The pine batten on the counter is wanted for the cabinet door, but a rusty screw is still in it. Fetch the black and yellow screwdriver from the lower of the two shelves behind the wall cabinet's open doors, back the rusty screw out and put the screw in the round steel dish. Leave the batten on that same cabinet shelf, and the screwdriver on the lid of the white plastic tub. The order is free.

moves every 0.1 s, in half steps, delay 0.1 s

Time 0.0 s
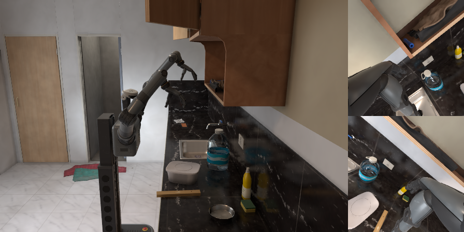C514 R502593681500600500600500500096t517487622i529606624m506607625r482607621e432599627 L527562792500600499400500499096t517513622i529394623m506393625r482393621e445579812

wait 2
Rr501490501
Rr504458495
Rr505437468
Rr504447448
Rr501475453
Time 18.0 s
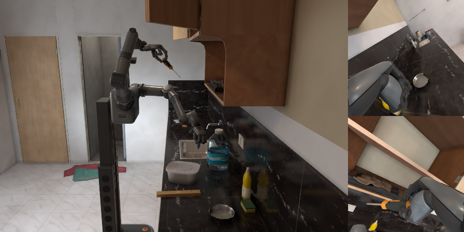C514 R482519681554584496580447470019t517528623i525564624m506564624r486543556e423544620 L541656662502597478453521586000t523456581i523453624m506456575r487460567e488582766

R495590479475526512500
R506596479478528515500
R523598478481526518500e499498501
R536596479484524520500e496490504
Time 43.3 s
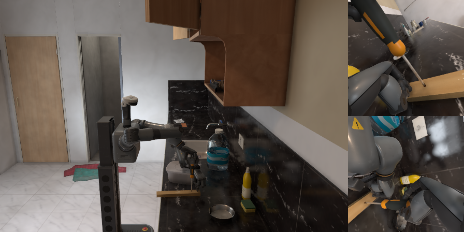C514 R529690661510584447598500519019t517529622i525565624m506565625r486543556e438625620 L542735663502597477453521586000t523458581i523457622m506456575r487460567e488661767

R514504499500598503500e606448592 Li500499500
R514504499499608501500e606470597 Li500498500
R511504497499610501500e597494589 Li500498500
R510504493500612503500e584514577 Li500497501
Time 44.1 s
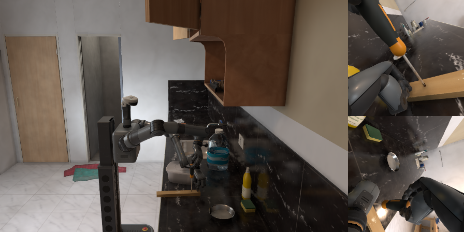C514 R531690660446584494511499401019t516529622i525565624m506565625r486543556e477625652 L542735663502597477453522586000t523458581i523456623m506456575r487460567e488661767

R502506491503562503500e520502537
R504512496501534499500t508541479e509498522 Li500495502
R503518497501508499500e503502506 Li500494502
R503518500503478500500 L500512497i501494502
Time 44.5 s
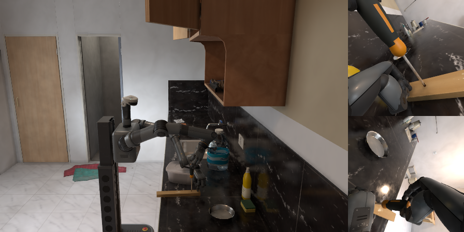C514 R531690660447584509482499402019t515528622i525564623m506564624r486543556e479625657 L541735663502597477453522586000t523457581i523454623m506456575r487460567e488661767

R503518500504450501500
R502518504503418500500
R499518507503396500500 Li500494502
R495518506504384501500e440460445
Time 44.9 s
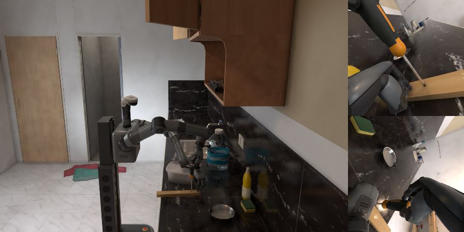C514 R531690661448584485527499404019t516528623i525564624m506564624r486543556e476620657 L541735663502597477453522586000t523457581i523454623m506456575r487460567e488661767

R493518502504380501500e431484415
R493518499503380500500e418500400
R491518498503380500500e406522389
R490518496501380501500e390546380
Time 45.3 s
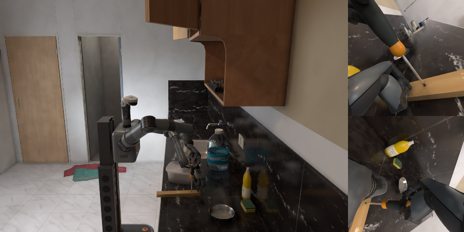C514 R530690661477584451590500457019t519530622i525566624m506565625r486543556e462614642 L541735663502597477453522586000t523456581i523453624m506456575r487460567e488661767

R490518493501384501500e379564386
R491518492503402500500e389566414
R495516493501430499500e418556444
R501510496500470500500
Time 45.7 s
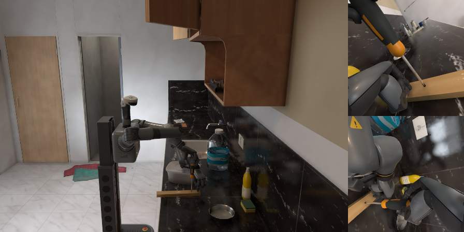C514 R529690661516584449596500529019t519530622i525566624m506565625r486543556e439624621 L541735663502597477453522586000t523456581i523453624m506456575r487460567e488661767

R504504498501502501500
R506504500501510501500
R504504498
Li500496501
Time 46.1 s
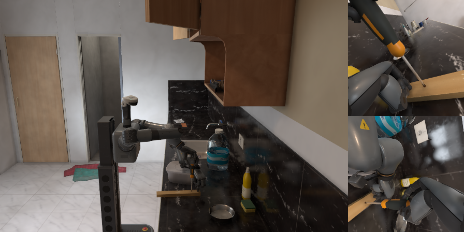C514 R529690661516584449595500530019t519530622i525566624m506565625r486543556e436627619 L541735663502597476453522586000t523456581i524453624m506456575r487460567e488661767

hold
R504504498500500500500
R507504501500520500500 Li500495501
R509504502500546500500 Li500494502
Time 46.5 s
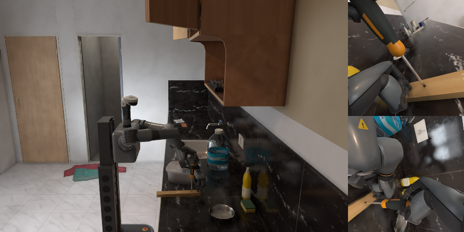C514 R529690661512585448597500524019t519530622i525566624m506565625r486543556e438625620 L541735663502597477453522586000t523457581i523453624m506456575r487460567e488661767

R511504502499574501500e583450566
R514504499499596501500e603452589
R515504498499608501500e604470593 Li500495501
R514504497500610503500e596494588
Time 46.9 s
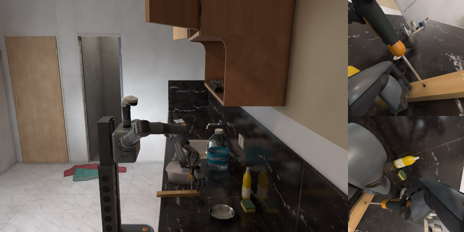C514 R530690661477584451591500458019t518530622i525566624m506565625r486543556e458616637 L541735663502597477453522586000t523456581i524452624m506456575r487460567e488661767

R512504492500610503500e582514576
R509504490499610501500
R508504488499610501500 Li500495502
R505504488501606501500
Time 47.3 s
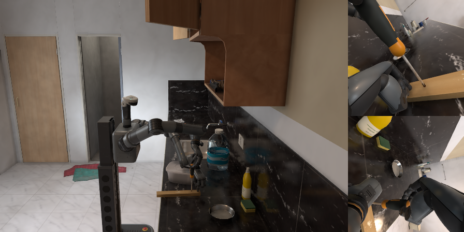C514 R531690660448584484530500405019t518530622i525566624m506565625r486543556e474622651 L541735663502597477453522586000t523457581i523453624m506456575r487460567e488661767

R504506490501586501500e531524534
R504506490501562501500e519502539
R503512494501534501500e510498525 Li500496501
R503518497501508501500
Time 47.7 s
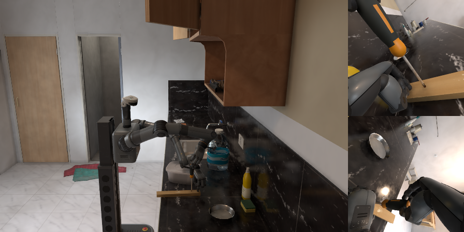C514 R531690660446584509484500401019t517529622i525565624m506565625r486543556e479625657 L541735663502597477453522586000t523456581i524452624m506456575r487460567e488661767

R504518498501478499500 Li500495502
R503518500503450500500t509542479 Li501493502
R502518504503418500500t507541479i498479492 Li500498501
R500518506504394498500 Li500499500
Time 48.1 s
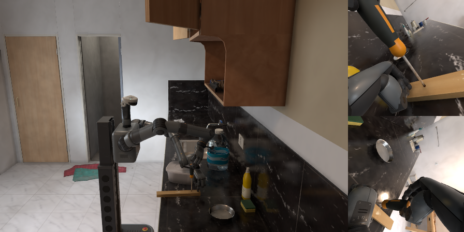C514 R531690660447584490517499401019t516529622i525564624m506565624r486543556e476619657 L541735663502597476453522586000t523456581i524451624m506456575r487460567e488661767

R496518504503384500500e440460445
R494518503504382501500e431486415
R493518502504380501500e419500399 Li500501500
R490518499503380500500e405520388 Li500501500
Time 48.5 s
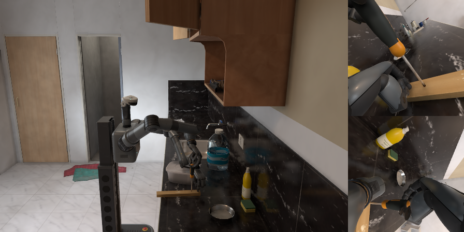C514 R531690661467584457579500438019t518530622i525565624m506565624r486543556e466614647 L541735663502597476453522586000t523456581i524450624m506456575r487460567e488661767

R489518498501378501500e390546380 Li500502499
R488516495501382501500 Li500499500
R491516495503404500500
R494514495501432499500 Li500498500
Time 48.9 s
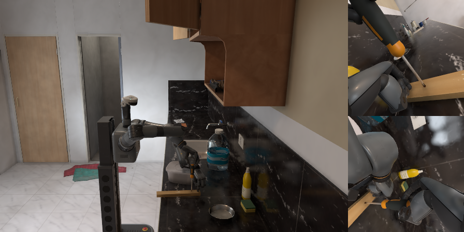C514 R529690661509584447598500517019t518530622i525566624m506565625r486543556e444621624 L541735663502597476453522586000t523456581i524452624m506456575r487460567e488661767

R500508497500470500500 Li500505498
R504502498500502503500 Li500501500
R506502500501508501500 Li499507497
R503502500500502500500 Li500503499
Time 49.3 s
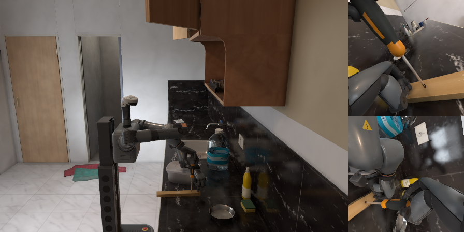C514 R529690661516584449595501532019t518530622i525566624m506565625r486543556e435627619 L542735662502597476453522586000t523456581i523453623m506456575r487460567e488661767

Li500505498
Li499509496
R504502501500502500500 Li499507497
R506502503500522500500 Li499508496
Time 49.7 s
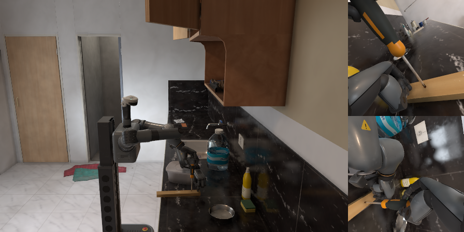C514 R529690661516584449595500530019t518530622i525566624m506565625r486543556e436627619 L542735662502597476453522586000t523456581i523456622m506456575r487460567e488661767

R507502501499548501500e555460540 Li499508496
R510504501500576503500 Li499508496
R513504501500598503500 Li499508496
R513504501499608501500e607468596 Li499507496
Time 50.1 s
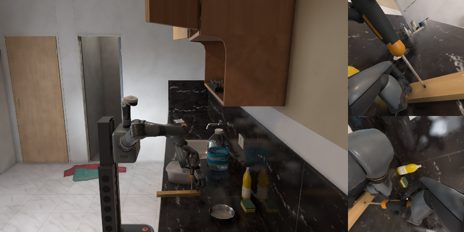C514 R530690660493585447599501488019t516530622i525565624m506565625r486543556e447620627 L542735662502597477453522586000t523456581i523459621m506456575r487460567e488661766

R511504500499610501500e597488592
R510504495500610503500e583512579
R508504491500610503500
R507504490500610503500
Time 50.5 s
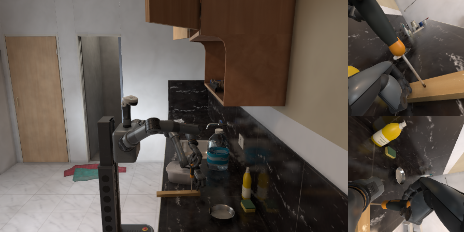C514 R531690660456585469558500419019t516529622i525565624m506565625r486543556e467617645 L542735662502597477453522586000t523456581i523462619m506456575r487460567e488661766

R504504490500606503500
R502504491502588504500e535528535
R501506493503564503500t508541479i498479492e520504537 Li500503498
R501510499503534500500 Li500503499
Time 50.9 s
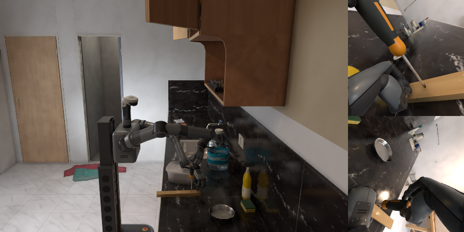C514 R531690659446584504491500400019t515529622i525564624m506565625r486543556e478625654 L542735662502597477453521586000t523456581i523463619m506456575r487460567e488661766

R501516501501508499500
R501518501503478500500
R503516503503450500500 Li500503498
R500516506503420500500t510543478i498481493e467454491 Li500503498
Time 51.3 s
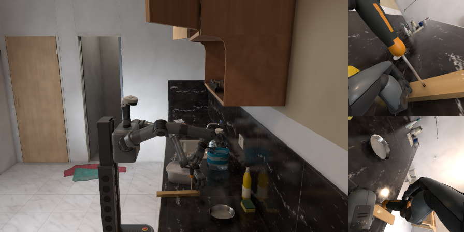C514 R531690660446584499500499400019t515528623i525563624m506564624r486543556e478622657 L541735663502597477453522586000t523457581i523462620m506456575r487460567e488661767

R499518507503396500500 Li500502499
R493518507504384501500t507542479i498480492e440462445
R492518506504382501500e433488411 Li500501499
R492518500503380500500e421502397 Li500502499
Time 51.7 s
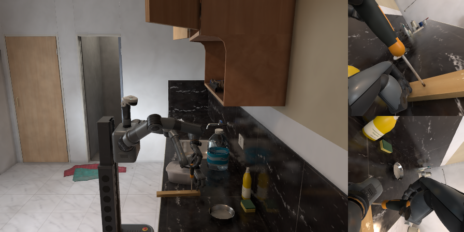C514 R531690661458584465564500423019t518529622i525565624m506564624r486543556e470614652 L541735663502597477453522586000t523457581i523460620m506456575r487460567e488662767

R491518498503380500500e406520389 Li500502499
R489516498501380501500e390546383
R489516498501384501500
R491516495501404501500
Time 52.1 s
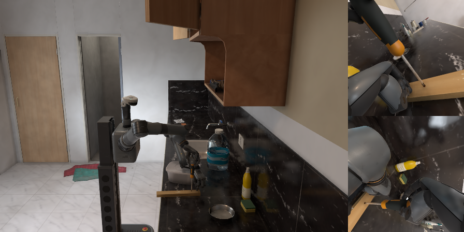C514 R530690661505584446600500509019t518530622i525565624m506565625r486543556e444621625 L541735663502597477453522586000t523457581i523461620m506456575r487460567e488662767

R494514495501430501500 Li500500499
R500508497501470501500 Li500499500
R504502498501504501500
R504502501500510500500 Li500499501
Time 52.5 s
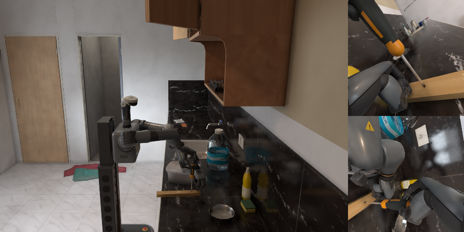C514 R529690661518584450594500534019t518530622i525565624m506565625r486543556e434628618 L541736662502597477453521586000t523456581i523462619m506456575r487460567e488661767

hold
hold
hold
R504502498500522500500
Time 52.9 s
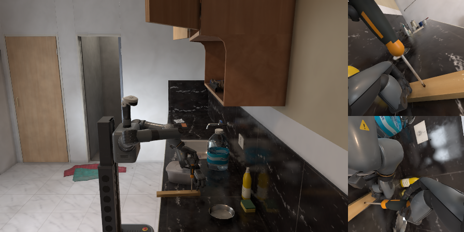C514 R529690661517584449595500531019t517530622i525565624m506565625r486543556e436627619 L541735662502597477453521586000t523456581i523462619m506456575r487460567e488661767

R507502501500548503500
R511504502500576503500e588444570 Li500499501
R514504502499598501500
R514504499499608501500
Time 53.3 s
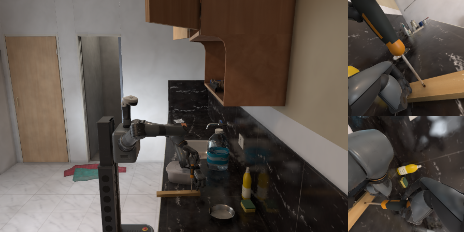C514 R530690661488585448598500478019t516529622i525564624m506565625r486543556e453617632 L541735663502597477453521586000t523457581i523462619m506456575r487460567e488661767

R511504497500610503500
R510504493500610503500 Li500499500
R509504490500612503500
R507504490500610503500t508541479e563538553 Li500498501
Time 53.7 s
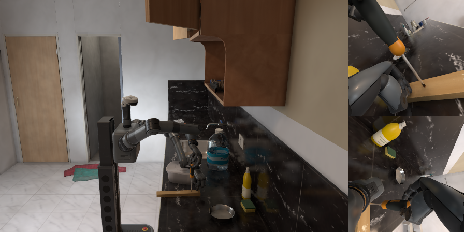C514 R531690660454585474549500413019t515529622i525564624m506565625r486543556e471620648 L541735662502597477453521586000t523456581i523462619m506456575r487460567e488661767

R504504490502606504500e550540540
R502504491502588504500e534526537
R502506491501564501500e521508536
R503510494501534499500e509498522
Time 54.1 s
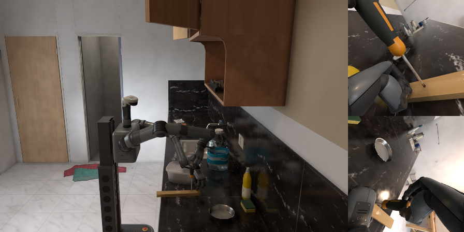C514 R531690660446584504491500400019t516529622i525564624m506565624r486543556e478625655 L541735662502597477453521586000t523456581i523462619m506456575r487460567e488661767

R504516498503508500500e503502506
R503518503503478500500t510542478i498481493 Li500498501
R503516503503450500500
R500516506503420500500t508542479i498480492
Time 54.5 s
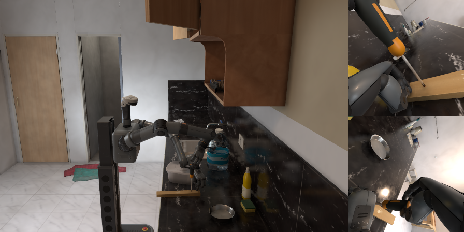C514 R531690660446584503494499400019t515528623i525563623m506564624r486543556e479624658 L541735663502597477453521586000t523456581i523461619m506456575r487460567e488661767

R497518506503396500500
R495518506503384500500e440460445
R493518505504382501500e431486415
R493516502504380501500e419500401
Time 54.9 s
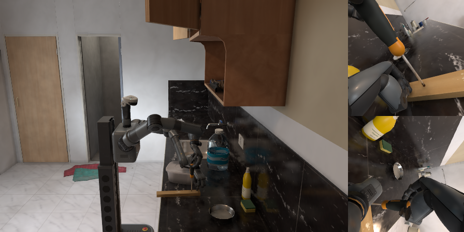C514 R531690661459584465564500423019t517529622i525564624m506564624r486543556e470614652 L541735663502597477453522586000t523456581i523460620m506456575r487460567e488661767

R490516499503380500500e406524386
R489516498501380501500e392548379
R488516495501382501500e379564389 Li500500501
R490516493500404500500
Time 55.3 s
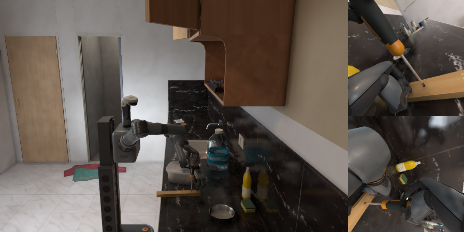C514 R530690661499584446600501499019t517529622i525565624m506565624r486543556e450618630 L541735663502597477453522586000t523456581i523461619m506456575r487460567e488661767

R494514495501432499500 Li500499500
R501508496501472501500 Li500501499
R506502497501504501500 Li500503498
R506502500
